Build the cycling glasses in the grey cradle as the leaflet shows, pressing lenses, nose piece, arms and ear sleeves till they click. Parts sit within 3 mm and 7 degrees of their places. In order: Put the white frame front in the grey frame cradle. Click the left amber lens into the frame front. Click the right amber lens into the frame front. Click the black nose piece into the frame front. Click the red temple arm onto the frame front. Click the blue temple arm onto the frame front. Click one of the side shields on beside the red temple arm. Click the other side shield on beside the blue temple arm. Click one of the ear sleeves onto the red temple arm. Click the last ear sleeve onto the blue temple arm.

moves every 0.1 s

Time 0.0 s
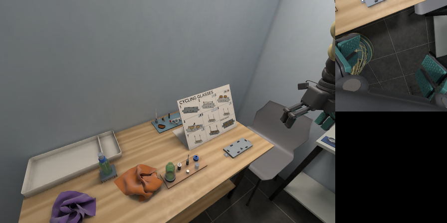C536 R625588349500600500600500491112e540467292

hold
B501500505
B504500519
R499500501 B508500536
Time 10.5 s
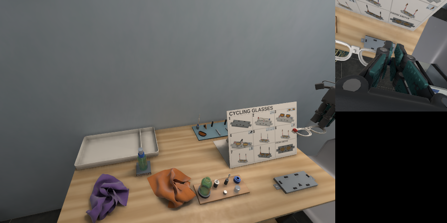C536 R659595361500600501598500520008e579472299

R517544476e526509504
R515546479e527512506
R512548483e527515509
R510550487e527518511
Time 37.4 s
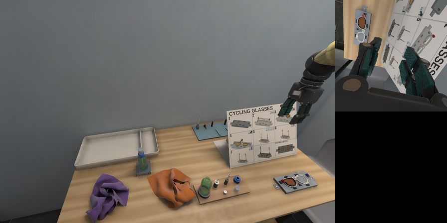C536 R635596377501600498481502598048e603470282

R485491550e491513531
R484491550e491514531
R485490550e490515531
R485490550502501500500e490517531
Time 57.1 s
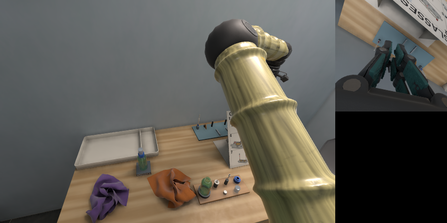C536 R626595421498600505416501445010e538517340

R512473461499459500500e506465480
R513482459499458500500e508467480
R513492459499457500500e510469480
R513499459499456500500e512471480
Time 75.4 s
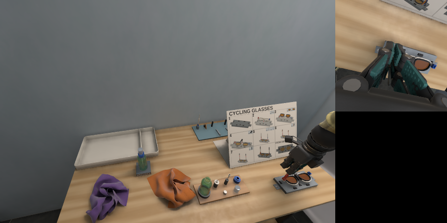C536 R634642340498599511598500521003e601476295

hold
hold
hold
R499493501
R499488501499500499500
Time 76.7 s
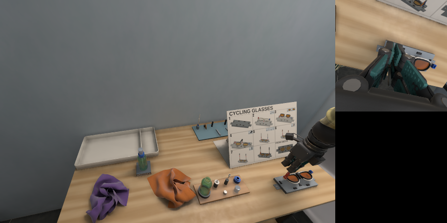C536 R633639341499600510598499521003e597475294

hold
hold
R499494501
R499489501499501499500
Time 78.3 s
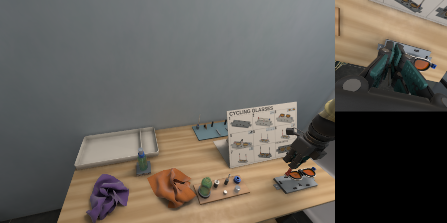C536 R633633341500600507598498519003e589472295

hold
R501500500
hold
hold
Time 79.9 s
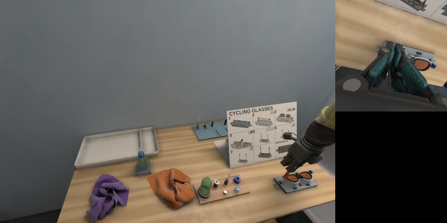C536 R633640341500600508598499519003e593475297

R500505499
R500500500
R499493500
R499487500
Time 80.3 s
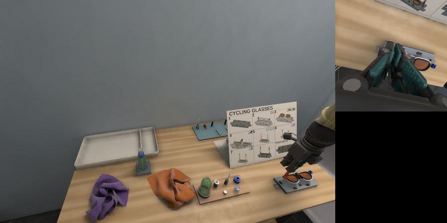C536 R633639341500600508598498519003e594475297

R499488500499500500500
R499492500
hold
R500499500
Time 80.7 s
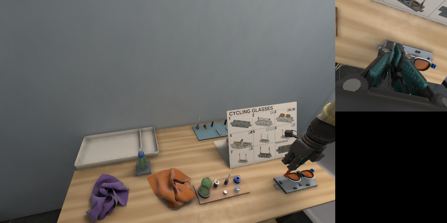C536 R633636341500600507598499519003e591474296

hold
hold
hold
R500493500
R499488500
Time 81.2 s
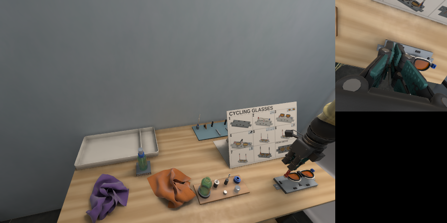C536 R633635341500600507598499519003e590473295

R499490500
hold
hold
hold
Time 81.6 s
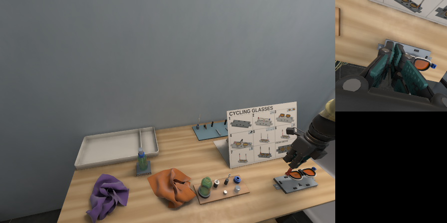C536 R633633341500600507598499519003e589472294

hold
hold
hold
hold
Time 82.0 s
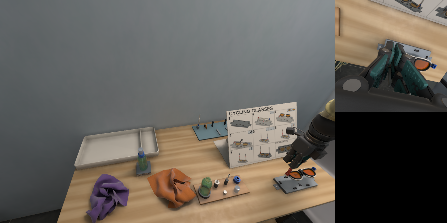C536 R633633342500600507598499519003e589472294

R499494501499500500500
R498489502498501499500
R498491502
R499496501
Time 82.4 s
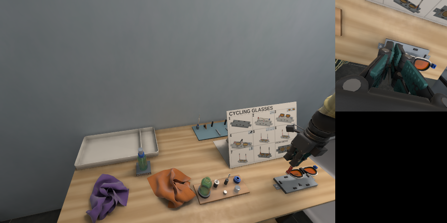C536 R633630342501600505598498518003e585471295

hold
hold
hold
hold
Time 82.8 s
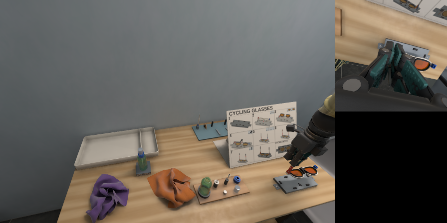C536 R633630342501600505598498518003e585471295

R499494501499500500500e490499502
R499490502498501499500
R499491502
hold
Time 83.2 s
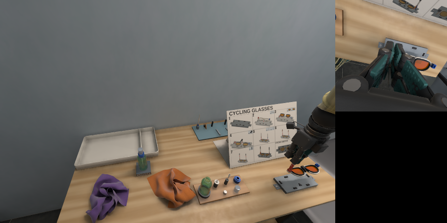C536 R633627343502600503598498518003e580470295

R500500499
hold
hold
hold
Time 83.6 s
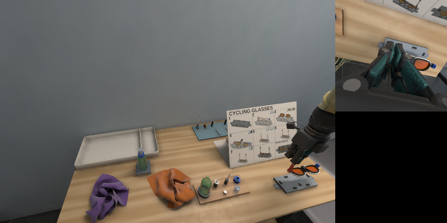C536 R632627343501600503598498518003e580470295

hold
hold
R499494501499500500500
R498489502498501499500
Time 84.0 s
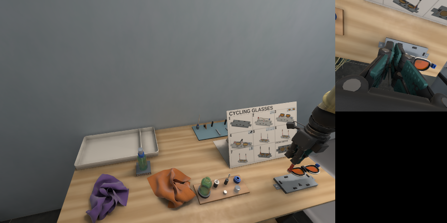C536 R632626343501600503598498517003e578470295

R498491502
hold
hold
hold
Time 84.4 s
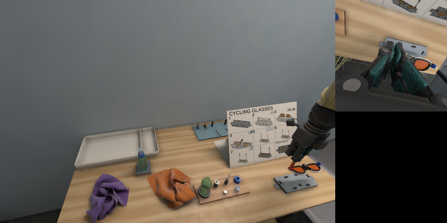C536 R632624343502600502599497517003e575470296

hold
hold
hold
hold
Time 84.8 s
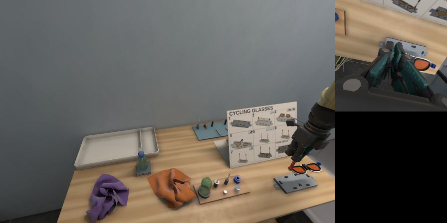C536 R632624343502600502599497517003e576470296

R500502500
R500504499
R500505499
R500505500
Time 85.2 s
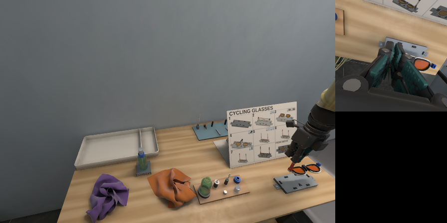C536 R632626343502600502599497517003e577470296

R500505500
R500506499
R500508499
R500510499501500500500
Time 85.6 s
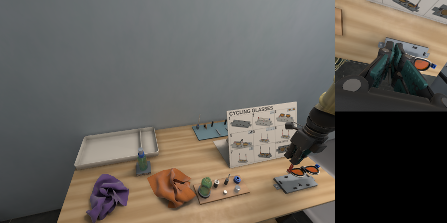C536 R632628343502600502599497517003e579472298

R500511499
R500509499
R500505499
R499500500
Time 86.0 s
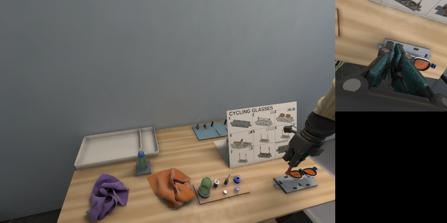C536 R633632343502600503599497517003e582473299

R499492500
R499485501
R499486501
R499492500499500500500
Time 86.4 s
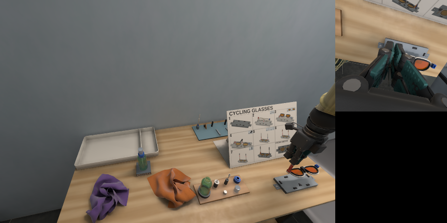C536 R633628343502600503599497517003e580471297

R500496500
hold
hold
R499500500
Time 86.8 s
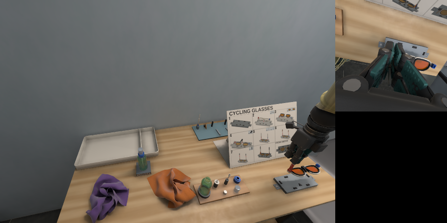C536 R632627343502600502599498517003e578471297

hold
hold
hold
R500509498502499500500
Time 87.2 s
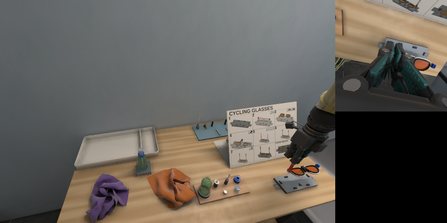C536 R632627343502600502599498517003e578471297

R501519496504498501500e527504497
R503526494505497502500e539507495
R503528493506497502500e546509492
R502525494505498502500
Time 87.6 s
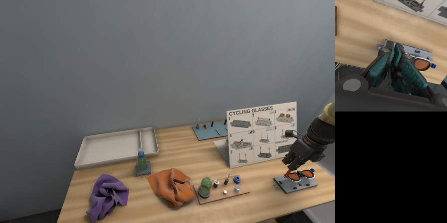C536 R633638341500600509598498520003e594474295

R501520495504498502500
R500512497
hold
hold
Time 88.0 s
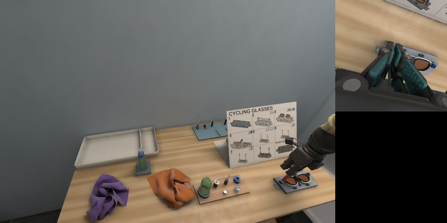C536 R633644340497599512598500522003e604477293

hold
hold
hold
hold
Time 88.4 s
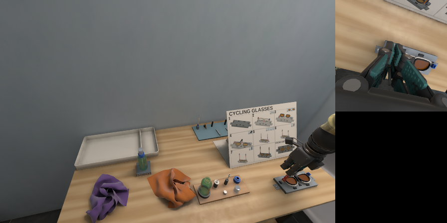C536 R634644340498599512598500522003e604477293

hold
R499501499
R500503499
R500504500
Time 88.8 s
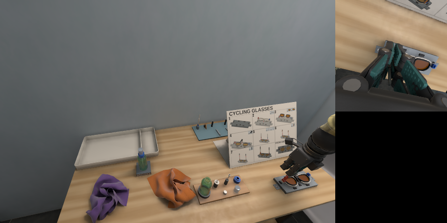C536 R634644339498599512598500522003e604477293

R499504500
R499502500
R500501500501500500500
hold
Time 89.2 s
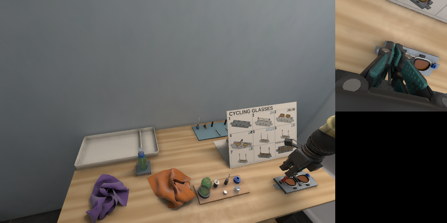C536 R634646339498599513598499522003e606478294

hold
hold
R499499500500500500514
hold
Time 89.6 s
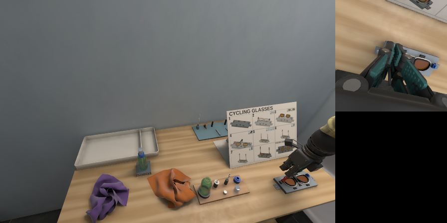C536 R634646339497599513598500522006e606478293

hold
hold
hold
hold
R500489500
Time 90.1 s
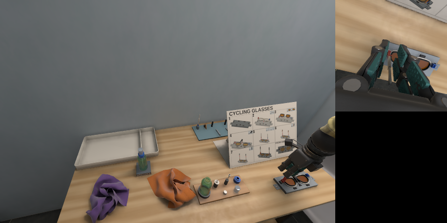C536 R634646339497599513598500522020e606478293

R500477500
R499469499
R498466499
R499466500
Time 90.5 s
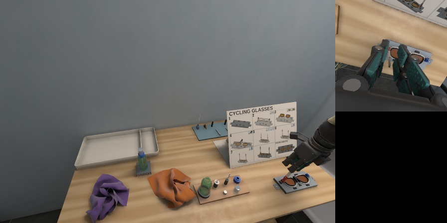C536 R634634339497599513597500522020e598471287

R499467501e471484488
R495472503e472487492
R487479505e475491495
R474490510e474494501
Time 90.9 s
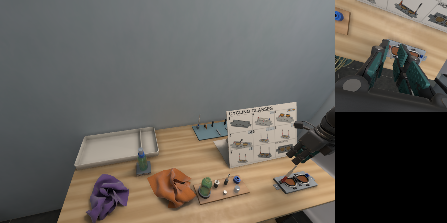C536 R631621340497599513598500522020e587465282

R460498514499500500500e471497508
R451502515e467498510
R446502514
R446501514
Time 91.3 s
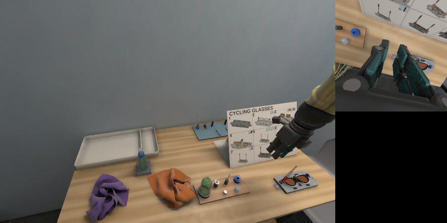C536 R611621346498599512598499522020e572464286

R447501514
R446502515
R446502516e460502508
R448502518e459505509
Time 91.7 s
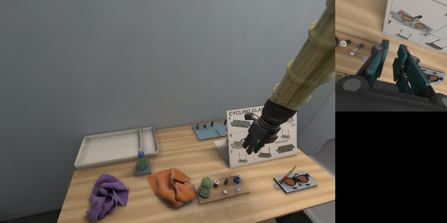C536 R588622353498599512598499522020e554464289

R449501522e463507508
R452501528500500501500e465509510
R456502533e466512513
R460502539e472515516
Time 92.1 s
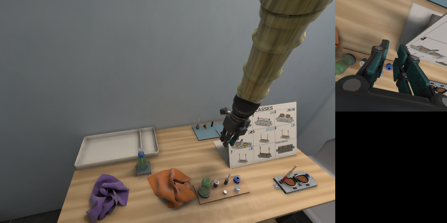C536 R567623365498599512598499522020e536469294

R466501543500500500500e486514517
R473501547e500514521
R479501551500500501500e506516524
R484502554e511517527
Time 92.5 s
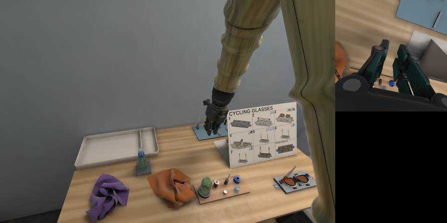C536 R554623385498599511598499522020e532475303

R487502555e508520528
R492501555e504523529
R495501555e511523529
R498501556e514525530
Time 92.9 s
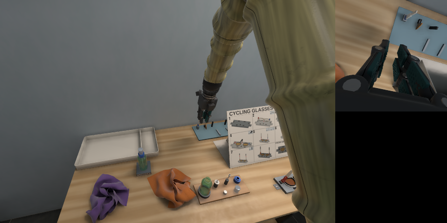C536 R550624409498599510598500522020e535485316

R501502555
R502502549
R502502541501500500500
R503506526
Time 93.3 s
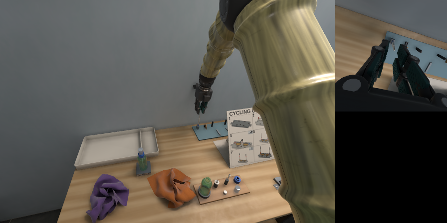C536 R550625430498599510598500522020e538497327

R502510512
R501507504
hold
hold
